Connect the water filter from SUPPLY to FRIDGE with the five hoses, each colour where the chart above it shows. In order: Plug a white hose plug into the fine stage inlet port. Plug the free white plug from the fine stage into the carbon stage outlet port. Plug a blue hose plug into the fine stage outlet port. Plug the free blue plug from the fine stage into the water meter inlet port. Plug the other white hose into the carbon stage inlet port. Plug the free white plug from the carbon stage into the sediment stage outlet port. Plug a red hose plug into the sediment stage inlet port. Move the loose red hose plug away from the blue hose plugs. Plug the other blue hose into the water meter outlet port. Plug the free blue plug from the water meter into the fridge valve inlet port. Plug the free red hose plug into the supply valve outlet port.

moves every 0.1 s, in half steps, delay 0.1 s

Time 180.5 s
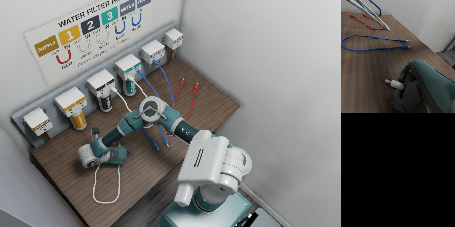C556 R466784385498590543600500505012t517528606i517566607m507543574r490541566l479539559e504701388

Ri500495500
Rt499502500i500496500
Rt499502500i500496500
Rt499503500i500496500
Rt499503501i500496501
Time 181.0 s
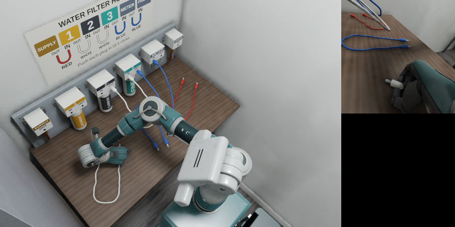C556 R466784385498590543600500505005t518531606i518560607m507543574r490541566l479539559e504701388

Rt500502499i501497499
Rt501510495i502491495m500500498r500500498l500500498
R502504499t502517490i504485489m500500497r500500497
Rt502518490i503484489m500500497l500500497
R502498499t502519490i504483490m500500497r500500497
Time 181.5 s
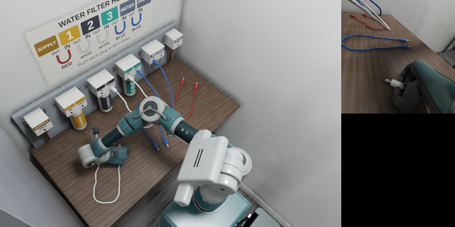C556 R466785385498590543600500505002t518534605i519558606m507543572r490541564l479539558e504701388

R503476498m500500497r500500497l501501498
R506452501498496501500t501516492i503484492m500500497l501501498
R515432509494490505500t501512494i503488494m500500497r500500497l501501498
R523426520489482506500t500507496i501492496m500500497l500500498
R533418532486474508500t500509496i499491495m500500497r500500497l500500498
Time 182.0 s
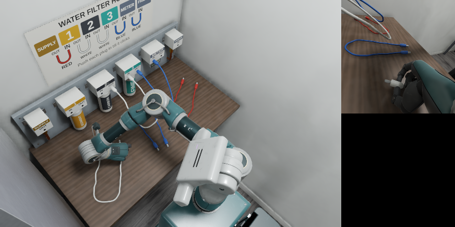C556 R468775387494591541600502509001t518534606i524557608m507543567r490541560l479540554e507695391

R537416540483466511500t502511495i496490494m500500497l500500498
R527416547482462512500t502509496i500491495m500500497r500501497l500501498
R511424552486464511500t502511495i502489494m500501498
R486432560490466510500t502513493i501487492
R468440566493466511500t502509496i502491495m500501499r499501499l500501499
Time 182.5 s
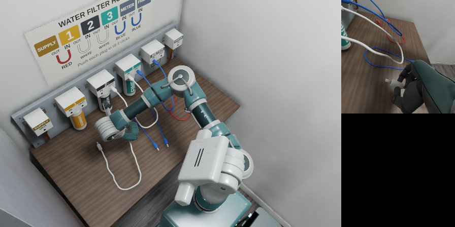C556 R473755398475594524592515536002t518534606i518558608m507544563r491541557l479541551e527678405

R455444572495468509500t502508496m500501499
R449448571497470510500i502492496r499502499
R452454564499472508500e517480502
R460460555498474507500t501510495i501490494
R468468543499480506500t501512494i501488493
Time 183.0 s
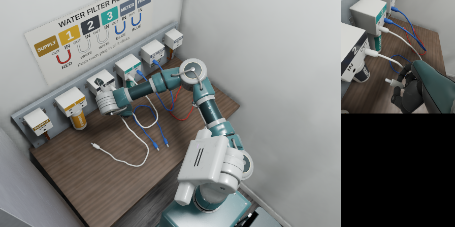C556 R462743415464592512578523559002t518534606i520558608m507545562r490543556l478542551e536672408

R477476532499486506500t501511495i501489494
R487488516t501507497i502492496
hold
hold
hold
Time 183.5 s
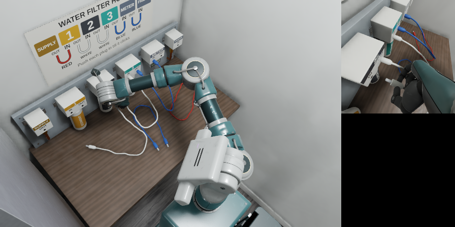C556 R457739421460591508572526564003t519534606i519558608m507545562r490543555l478542551e537670409

hold
hold
R499500493
hold
hold
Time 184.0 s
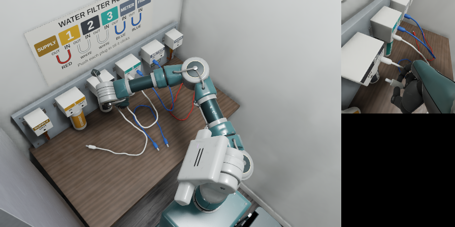C556 R457739420460591508572526564003t519534606i520558608m507545562r490543555l478542551e537670408

hold
hold
hold
hold
hold
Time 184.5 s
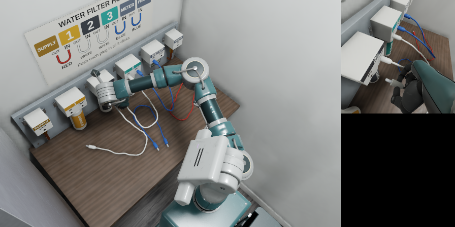C556 R457739420460591508572526564003t519534606i520558608m507545562r490543555l478542551e537670408

hold
hold
hold
hold
hold
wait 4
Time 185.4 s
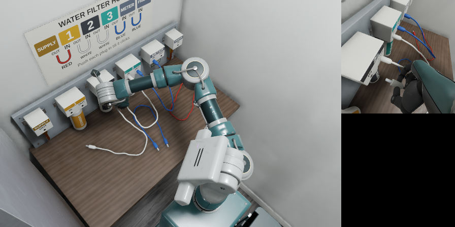C556 R457739420460591508572526564003t519534606i520558608m507545562r490543555l478542551e537670408

hold
hold
hold
hold
hold
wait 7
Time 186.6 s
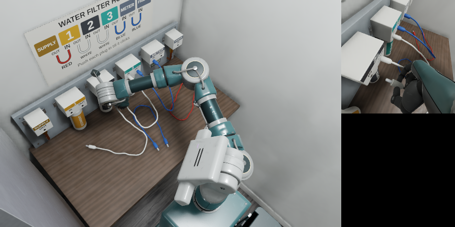C556 R457739420460591508572526564003t519534606i520558608m507545562r490543555l478542551e537670408

hold
hold
hold
hold
hold
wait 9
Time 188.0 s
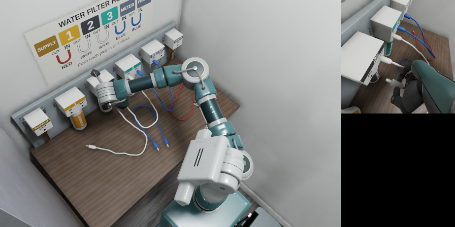C556 R457739420460591508572526564003t519534606i520558608m507545562r490543555l478542551e537670408

hold
hold
hold
hold
hold
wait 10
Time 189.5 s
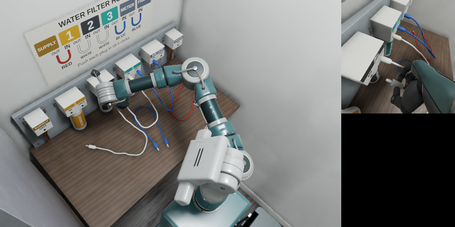C556 R457739420460591508572526564003t519533606i520558608m507545562r490543555l478542551e537670408

hold
hold
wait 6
Rt502508496
hold
hold
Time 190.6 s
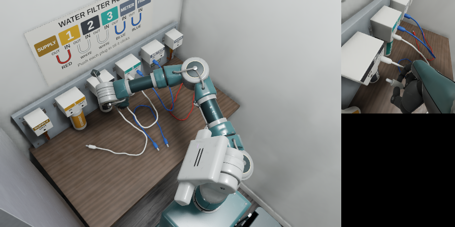C556 R457739420460591508572526564003t520533606i520558608m507545562r490543555l478542551e537670408

hold
hold
hold
hold
hold
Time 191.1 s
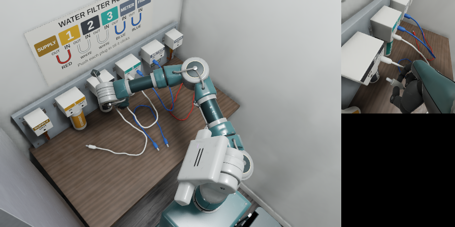C556 R457739420460591508572526564003t521533606i520558608m507545562r490543555l478542551e537670408

hold
hold
hold
hold
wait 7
Rt499508496
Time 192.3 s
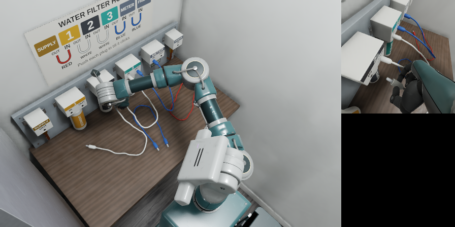C556 R457739420460591508572526564003t521533606i520558608m507545562r490543555l478542551e537670408

hold
hold
hold
hold
hold
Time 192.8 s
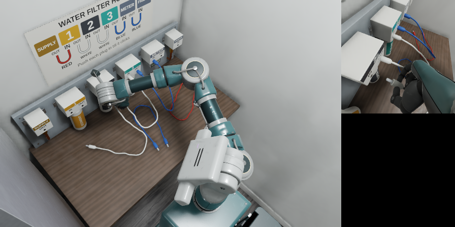C556 R457739420460591508572526564003t519533606i520558608m507545562r490543555l478542551e537670408

hold
hold
hold
hold
hold
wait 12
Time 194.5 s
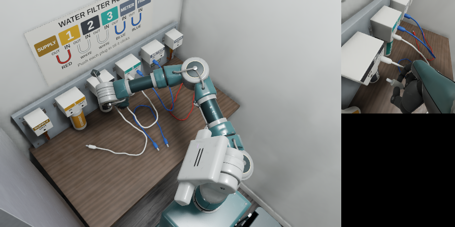C556 R457739420460591508572526564003t519533606i520558608m507545562r490543555l478542551e537670408

hold
hold
hold
hold
hold
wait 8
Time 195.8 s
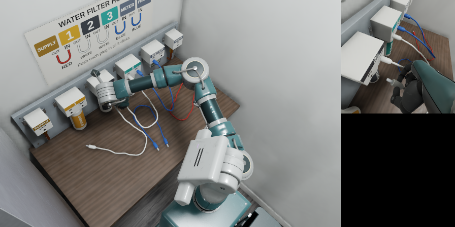C556 R457739420460591508572526564003t519533606i520558608m507545562r490543555l478542551e537670408

hold
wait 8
R497500500496498495500
R493502503491498492500t501511495i501490494
R489502506490498490500i501489493
R491502507491498489500t501512494i502488493
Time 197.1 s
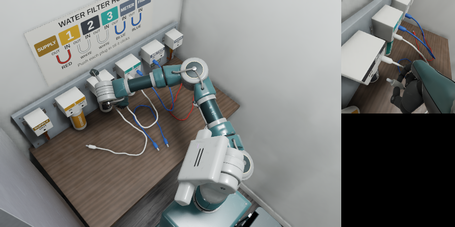C556 R457739420462593505572526564003t519533606i519558608m507545562r490543555l478542551e536671408

R491500507491498489500
R489502506491498489500
R489502506490498490500
R489504506490498490500t503512494i494489493
R492502506491498492500
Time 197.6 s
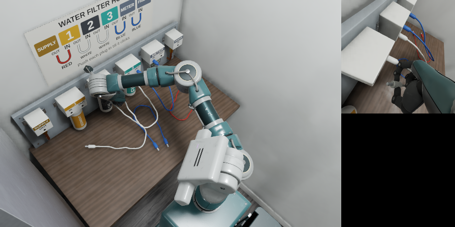C556 R454740422471596496573525563001t517534606i527555607m507545562r490543555l478542551e531673406

R494502502494498492500t502512494i495490495
R497500500t502515492i500485491
R499500498499500498500t501512494i501488493
Rt501514493i501486492
Rt501512494i501487493
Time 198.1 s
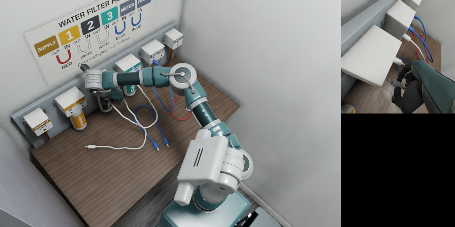C556 R453741424476597491574524563001t517535606i520557608m507545562r490543555l478542551e527674405

hold
R497498500t503514493i502486491
R491498507t503514493
R487498513t503517491i502483489
R487498513t502513494i503487493
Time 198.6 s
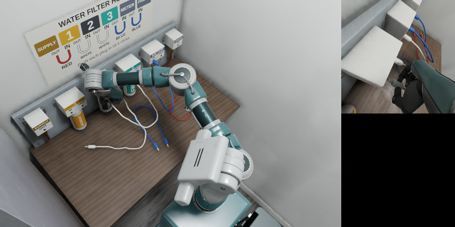C556 R453741424476597491574524563002t517534606i518558608m507545562r490543555l478542551e526675404

R491498507t502515492i503485491
R495500504t503518490i504482488
Rt503521488i504480486
R498500501t504523486i505478484
Rt505525484i506477482
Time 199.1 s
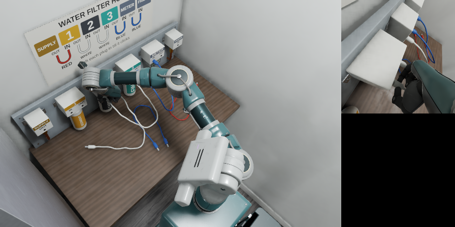C556 R451741426476597491574524562002t516535606i518558608m507545562r490543555l478542551e524676403

Rt505525483i506476481
hold
hold
R502500499505500493500
R505500493513502487500
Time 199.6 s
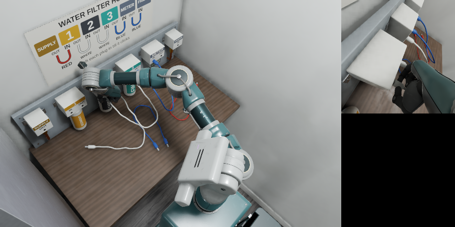C556 R451741426476597491574524562001t516535605i518558608m507545562r490543555l478542551e524676403

R505502491521504478500
R505500491524504476500t504523486i505477483
R501500494519504479500t503519489i504480486m500501499r500501499l500500499
R496498498t503515492i504484490m500501498
R496498501t502512494i502486492m500501499
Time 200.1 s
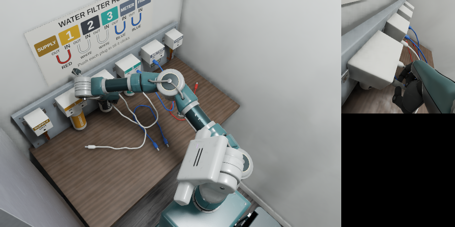C556 R452741426492599507578502562001t516536605i519558609m507545562r490543555l478542550e516676398

R497498502502500499500t503512494
R498500501m500499501l500500501
hold
hold
Rt503516492i499484490m500500501r500499501
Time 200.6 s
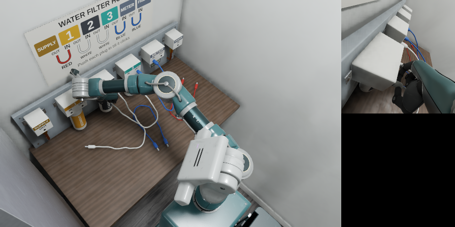C556 R451741427493599508579500562002t516535606i522558609m507545562r490544555l478542550e515676396

Rt504518490i500482487
Rt504520489i501480486
R500498497502500503500t504515492i502484490m500500499r500501499
R500496497504500505500t503512494i502487492
R502496499504500505500m499500500
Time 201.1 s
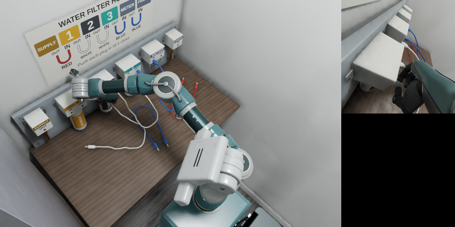C556 R451741427493599509579500562002t516535605i518558609m507545562r490543556l477542551e515676396

R499496498505500503500m500500501l501500500
R498496497505500503500
R498496497505500506500t503513494i500486491r500499501
R500494497505500506500i500487492
R500494497505500506500
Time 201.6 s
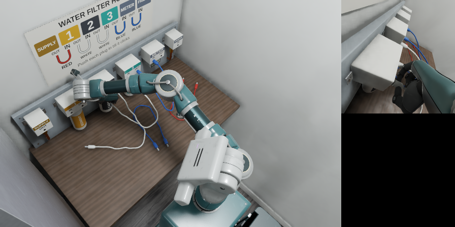C556 R451741427489599513579501562001t516535605i521558609m507545562r490544555l478542550e516675397

R500496497505500503500t504515493i502485491
R499496498505500503500t504513494i503487493
R499496498505500503500t504515492i503485491
R499496498505500506500t504518490i504483489
R500496500505500506500t504520488i504481486
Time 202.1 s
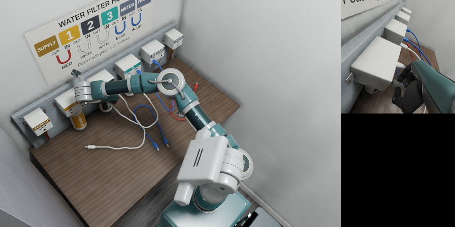C556 R450740427485597517578502562002t516534606i518558609m507545563r490543556l478542551e518674398

R499494498505500506500t505522486i505478484
R499494498507500505500t506525484i506477482
Rt506526483i506475481
R499494498502500503500i506476481
hold
